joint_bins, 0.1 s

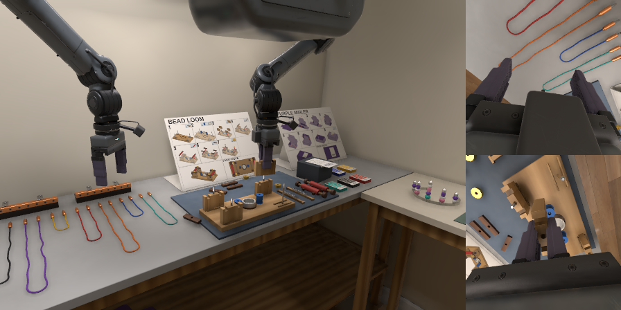R joints 70 45 -123 125 -56 -37 89, 236 -208 159, 0 0 -100, -96 29 0, 16. L joints 86 38 -132 104 -47 -13 -162, 390 240 160, 0 0 -100, 72 -70 0, 94. Torso joints 776. Base. Camera -459 417 457, 78 -56 -28, -57 -82 2

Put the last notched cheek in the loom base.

123 138 129 135 129 121 108 28 128 128 128 128 128 128 128 255 128 128 128 128
